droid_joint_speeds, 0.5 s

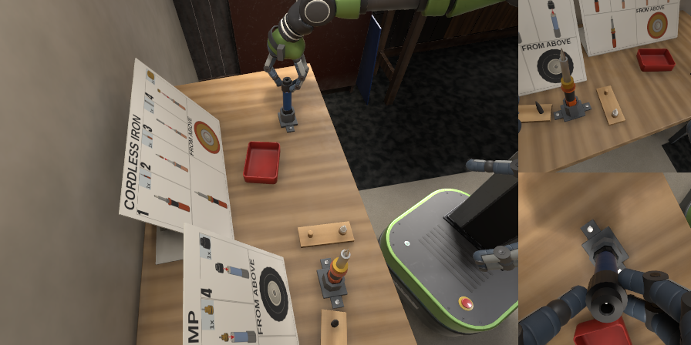R joints 45 7 78 -7 -46 -169, 424 -576 143, 0 0 -100, -60 80 0, 23, tips 0 -20 145, 12 19 147, -12 20 146. L joints -17 -9 104 63 -81 35, 458 -58 289, 55 -61 -57, -75 -66 0, 126, tips 0 75 145, 12 -74 147, -12 -74 147. Torso joints 838. Camera 786 -54 682, -23 -50 -84, -84 53 -9

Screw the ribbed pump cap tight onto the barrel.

[-0.19, 0.14, -0.18, -0.97, -0.57, 1.80, 0.95, 0.000, 0.003, -0.001, 0.000, -0.004, -0.001, 0.000, -0.003, -0.001, 0.00, 0.00, 0.00, 0.00, 0.00, 0.00, 0.00, 0.000, 0.000, 0.000, 0.000, 0.000, 0.000, 0.000, 0.000, 0.000, 0.000]
